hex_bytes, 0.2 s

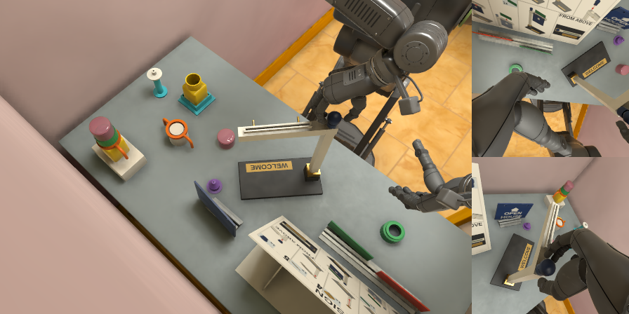R 213 657 405, 8 100 -2, -99 8 10, 35, tips 15 22 124, 24 72 125, 6 72 125, -10 40 66, -22 39 60. L 341 661 283, -24 44 86, 10 -87 48, 96, tips 15 12 123, 21 -106 124, 4 -106 125, -13 -107 122, -28 -104 102. Base. Camera 1826, 0 90 43, 100 0 0

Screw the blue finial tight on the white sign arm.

7FB7FF8047FC7F331CA3F800800800800800800800800800800800800800800800800800800800800800000800800800800800800800800800800800800800800800800800800
